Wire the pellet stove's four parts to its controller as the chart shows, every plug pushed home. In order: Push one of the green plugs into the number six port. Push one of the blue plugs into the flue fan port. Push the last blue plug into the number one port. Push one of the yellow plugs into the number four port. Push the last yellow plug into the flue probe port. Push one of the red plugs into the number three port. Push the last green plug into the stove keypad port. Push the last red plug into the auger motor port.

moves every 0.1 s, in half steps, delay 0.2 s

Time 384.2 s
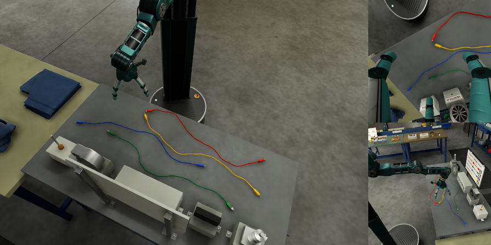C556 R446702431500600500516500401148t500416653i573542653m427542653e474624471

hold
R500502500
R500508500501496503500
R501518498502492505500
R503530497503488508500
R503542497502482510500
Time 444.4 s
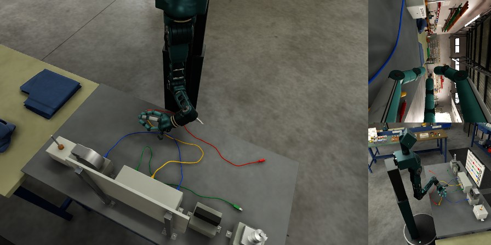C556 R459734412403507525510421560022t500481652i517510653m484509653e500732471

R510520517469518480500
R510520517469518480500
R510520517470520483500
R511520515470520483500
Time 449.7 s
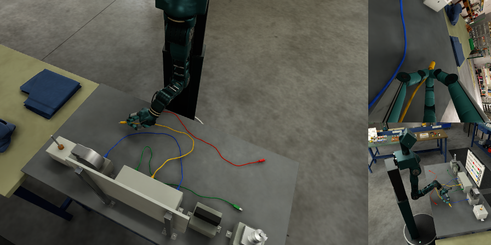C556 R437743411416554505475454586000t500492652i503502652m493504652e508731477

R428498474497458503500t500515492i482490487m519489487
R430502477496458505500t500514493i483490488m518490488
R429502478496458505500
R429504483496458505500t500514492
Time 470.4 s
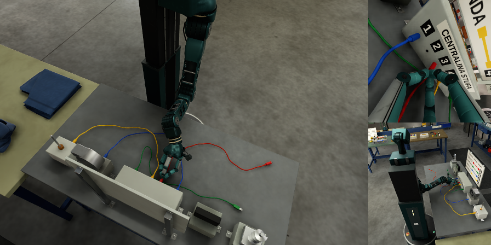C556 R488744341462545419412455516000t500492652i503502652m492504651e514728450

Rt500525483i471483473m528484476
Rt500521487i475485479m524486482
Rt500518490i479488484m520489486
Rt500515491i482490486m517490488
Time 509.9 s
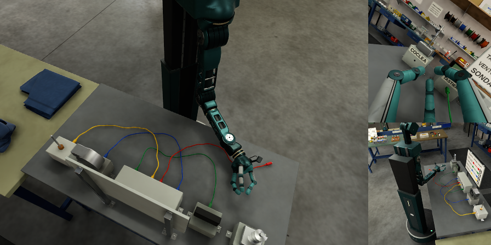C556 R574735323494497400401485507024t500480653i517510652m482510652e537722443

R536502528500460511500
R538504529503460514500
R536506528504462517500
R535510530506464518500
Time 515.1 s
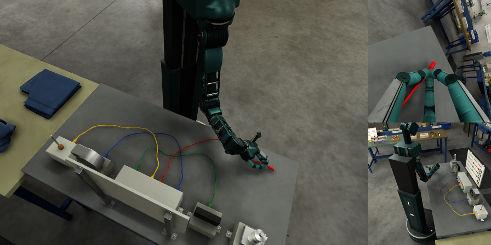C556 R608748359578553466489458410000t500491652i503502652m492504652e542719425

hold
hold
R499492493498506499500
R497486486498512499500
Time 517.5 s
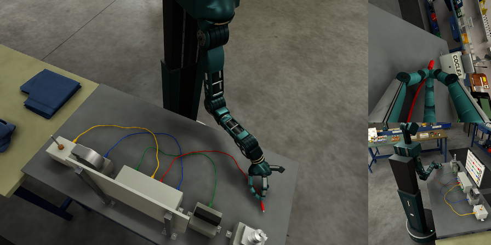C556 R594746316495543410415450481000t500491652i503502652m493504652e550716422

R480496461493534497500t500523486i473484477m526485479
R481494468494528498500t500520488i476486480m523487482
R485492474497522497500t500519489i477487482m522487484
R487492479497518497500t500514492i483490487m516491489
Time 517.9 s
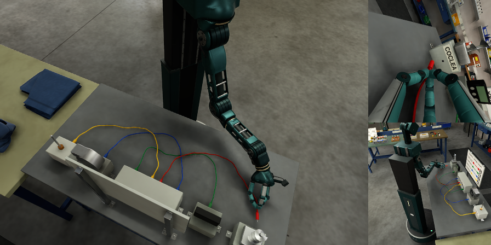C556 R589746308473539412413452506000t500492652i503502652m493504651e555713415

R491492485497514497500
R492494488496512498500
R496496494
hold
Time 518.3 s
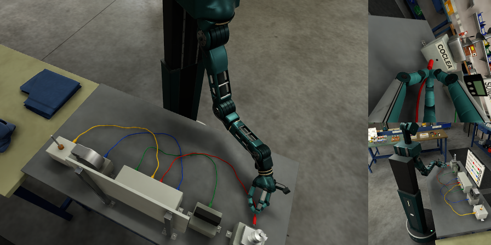C556 R586744304463538415413454517000t500492652i504502652m493504652e558710412

R500500500
hold
hold
hold
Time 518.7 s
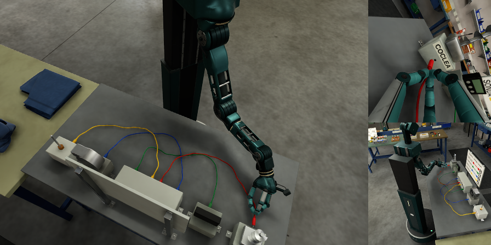C556 R586744303461537416413454519000t500492652i504502652m493504652e558710411

R498500499500506500500
R494500498500512500500
R494498498500514500500
R494500498500514500500
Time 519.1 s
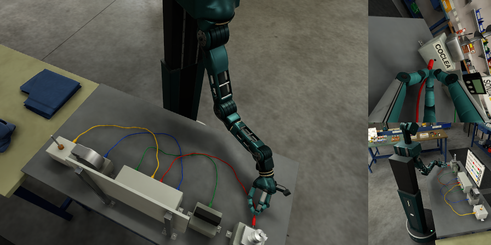C556 R585744303459537417414454521000t500492652i504502652m493504652e559709410

R497498497
R498500499
hold
hold
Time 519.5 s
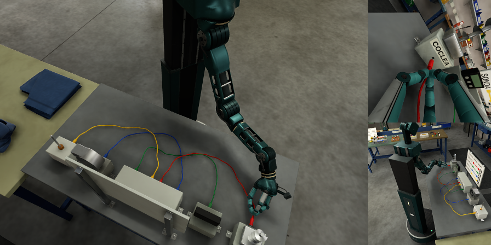C556 R584744303453537420416454528000t500492652i504502652m493504652e561708409

hold
R499500497
hold
R498500495
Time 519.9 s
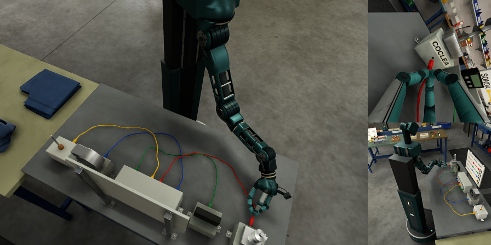C556 R584744303453537420416454528000t500492652i504502652m493504652e561708409

hold
R498498495
R496498494
R497500492
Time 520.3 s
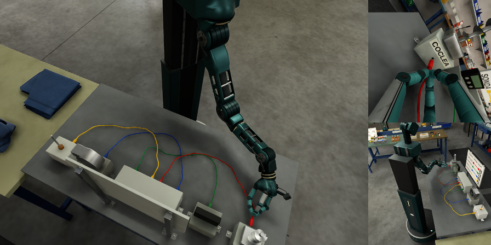C556 R584744302453537420416454528000t500492652i504502652m493504652e561708408

R497502492500502500500
R498502490
R498504488
R497504488
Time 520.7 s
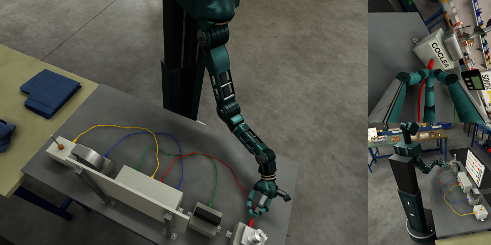C556 R583744300453537420416454529000t500492652i503502652m493504652e561707407

R494500484t500517490i479488484m520488486
R491500481t500520488i476486480m523486482
R489498480t500523486i473484477m527484479
R489500480t500525484i470483473m530483475
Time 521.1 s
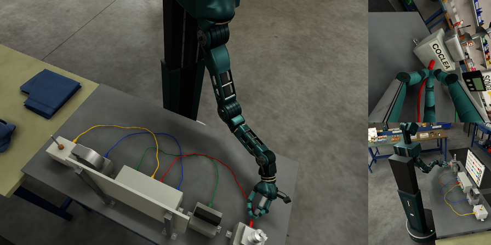C556 R583744298453537420416454528000t500492652i503502652m492505652e561705405

R490498478t500527481i468481469m532481471
R489498480t500529480i467481467m534481469
hold
Rt500528480
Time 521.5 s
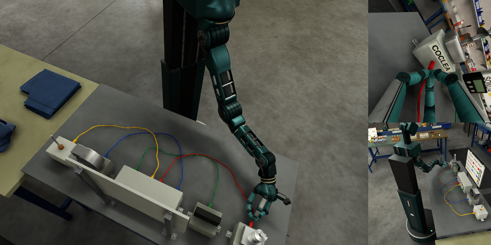C556 R583744297453538420416454528000t500492652i503502652m492504651e562704404

hold
R492498483497500501500m533481470
R495500491t500520487i476486478m525486480
R498500499t500503496i496498494m507496494
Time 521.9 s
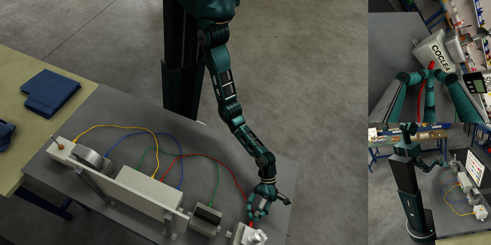C556 R583744297453538420416454528000t500492652i503502652m492504651e562704404

R500500500t500491500i511506500m493504500
R500496500t500489501i514508501m491505501
R502490505t500489502m490506502
R507484514t500495501i506504502m493504502
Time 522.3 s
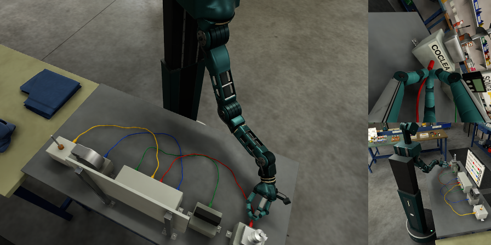C556 R583744297452537420416454529009t500485651i510506651m488507651e561705405

R511472520t500494500i507504501m494504501
R511462520t500490500i510506500m491505500
R508454527t500487500i512507500m489506500
R503452540499502497500
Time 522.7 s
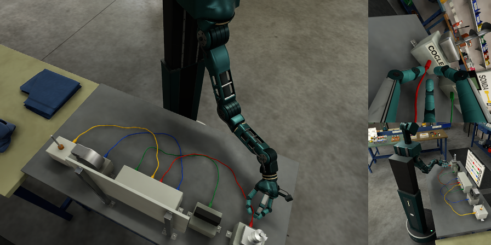C556 R584739301453537420416454529030t500476652i520511652m480512652e561707408

R496450555500504496500
R488450564500506496500
R484456563500506496500
R488464554
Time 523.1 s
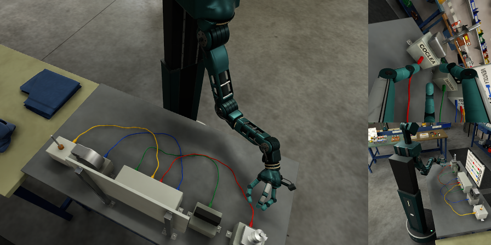C556 R584729311452538421415456530050t500467652i528516652m471517652e559712415

R491472542501504498500
R493478532
R494488519
hold
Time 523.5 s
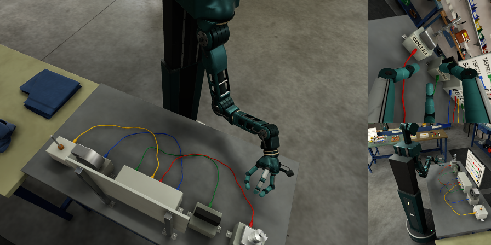C556 R582723321451539422415458532050t500466652i529517652m471517652e557714421

hold
hold
hold
hold
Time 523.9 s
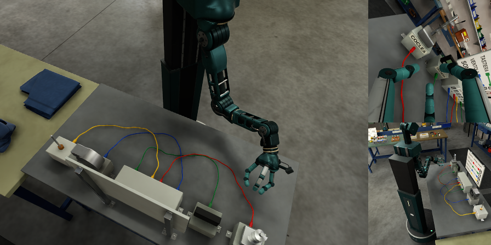C556 R581722322451539422415458532050t500466652i529517652m471517652e556715421

hold
hold
hold
hold
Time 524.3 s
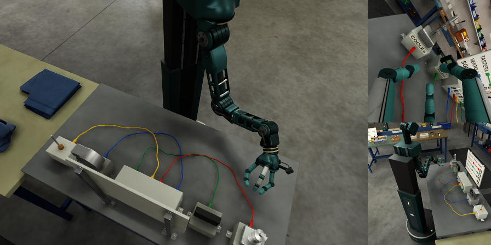C556 R581722322451539422415458532050t500466652i529517652m471517652e556715421

hold
hold
hold
hold
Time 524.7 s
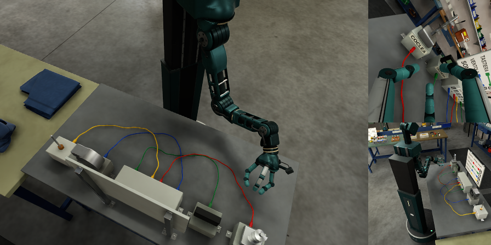C556 R581722322451539422415458532050t500466652i529517652m471517652e556715421

done
